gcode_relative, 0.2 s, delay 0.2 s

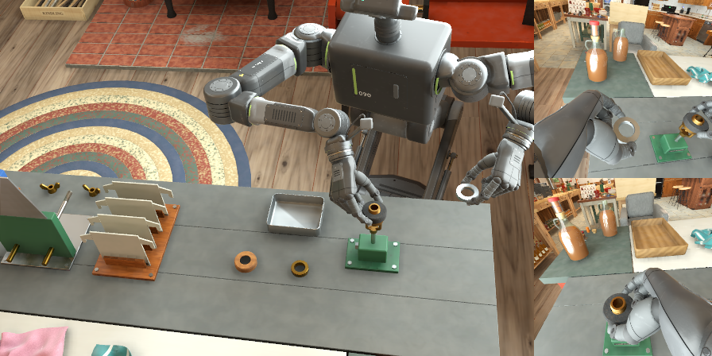R 496 127 180, 0 67 -74, 100 0 0, 33, tips 15 13 124, 15 77 125, 6 44 70, -10 40 62, -21 40 56. L 403 317 232, 31 -60 -74, -89 -46 0, 26, tips 15 -19 124, 15 -75 125, 6 -45 62, -10 -43 56, -22 -42 51. Camera 1373 434 1329, -56 -37 -74, -45 89 -10

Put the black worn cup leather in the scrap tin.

T1 G91 G1 X-6.2 Y-33.7 Z12.2 A-2.6 B0.7 C-4.7 S18.0
T1 M100 (thumb) 0.7 -3.3 1.0
T1 M100 (index) 0.2 2.6 2.0
T1 M100 (middle) 0.0 0.0 -1.0
T1 M100 (little) -0.1 0.5 -1.2
T2 G91 G1 X-0.2 Y0.3 Z0.0 A0.0 B0.0 C0.0 S10.9
